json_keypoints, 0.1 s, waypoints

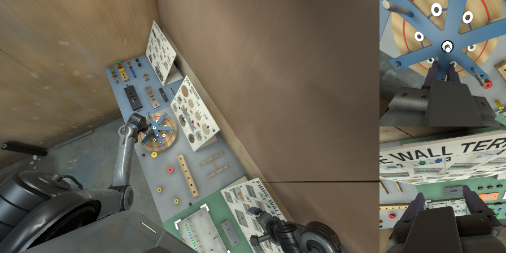R 221 -325 227, 0 0 -100, -50 -87 0, 94. L 341 402 115, 2 0 -100, -6 -100 0, 26. Base. Head 29 68. Camera 210 28 969, 33 18 -93, 48 -88 0
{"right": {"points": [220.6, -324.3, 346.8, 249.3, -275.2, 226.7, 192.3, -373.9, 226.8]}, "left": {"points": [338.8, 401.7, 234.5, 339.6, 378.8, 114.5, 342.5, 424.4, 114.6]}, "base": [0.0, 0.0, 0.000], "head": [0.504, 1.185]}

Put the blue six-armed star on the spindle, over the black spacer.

{"right": {"points": [221.5, -324.7, 347.2, 249.5, -275.0, 227.2, 193.0, -374.0, 227.2]}, "left": {"points": [337.6, 402.0, 233.5, 339.0, 371.5, 113.7, 342.7, 431.1, 113.4]}, "base": [0.5, -0.2, 0.000], "head": [0.502, 1.185]}
